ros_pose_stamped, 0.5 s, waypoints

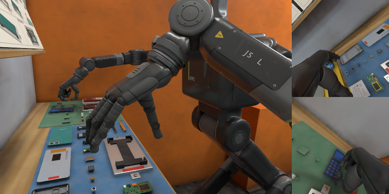R 585 -419 51, -2 1 -100, 100 4 -2, 5, tips 17 31 106, 18 59 108, 7 44 74, -10 40 66, -21 39 59. L 432 318 166, -1 0 -100, -100 0 1, 96, tips 15 12 123, 21 -106 124, 4 -106 125, -13 -107 122, -28 -104 102. Base. Camera 503 635 316, -30 -93 -23, -95 30 3
right_pose: {position: {x: 0.5846, y: -0.4192, z: 0.0512}, orientation: {x: -0.693, y: -0.721, z: 0.003, w: 0.013}}
right_gripper: {position: 0.0050}
right_thumb: {thumb_x: 0.0172, thumb_y: 0.0315, thumb_z: 0.1064}
right_index: {index_x: 0.0182, index_y: 0.0593, index_z: 0.1076}
right_middle: {middle_x: 0.0065, middle_y: 0.0436, middle_z: 0.0741}
right_ring: {ring_x: -0.0098, ring_y: 0.0404, ring_z: 0.0657}
right_little: {little_x: -0.0212, little_y: 0.0392, little_z: 0.0594}
left_pose: {position: {x: 0.4321, y: 0.3180, z: 0.1662}, orientation: {x: 0.707, y: -0.707, z: -0.002, w: 0.002}}
left_gripper: {position: 0.0960}
left_thumb: {thumb_x: 0.0150, thumb_y: 0.0120, thumb_z: 0.1231}
left_index: {index_x: 0.0211, index_y: -0.1056, index_z: 0.1242}
left_middle: {middle_x: 0.0040, middle_y: -0.1062, middle_z: 0.1253}
left_ring: {ring_x: -0.0126, ring_y: -0.1069, ring_z: 0.1215}
left_little: {little_x: -0.0282, little_y: -0.1044, little_z: 0.1022}
base: {forward: 0.0000, left: 0.0000, turn_left: 0.000}

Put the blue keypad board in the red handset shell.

right_pose: {position: {x: 0.6314, y: -0.4179, z: 0.0285}, orientation: {x: -0.696, y: -0.718, z: 0.006, w: 0.004}}
right_gripper: {position: 0.0035}
right_thumb: {thumb_x: 0.0174, thumb_y: 0.0333, thumb_z: 0.1063}
right_index: {index_x: 0.0181, index_y: 0.0607, index_z: 0.1078}
right_middle: {middle_x: 0.0055, middle_y: 0.0437, middle_z: 0.0742}
right_ring: {ring_x: -0.0104, ring_y: 0.0404, ring_z: 0.0665}
right_little: {little_x: -0.0206, little_y: 0.0393, little_z: 0.0598}
left_pose: {position: {x: 0.4323, y: 0.3181, z: 0.1661}, orientation: {x: 0.707, y: -0.707, z: -0.002, w: 0.002}}
base: {forward: 0.0001, left: 0.0001, turn_left: 0.000}
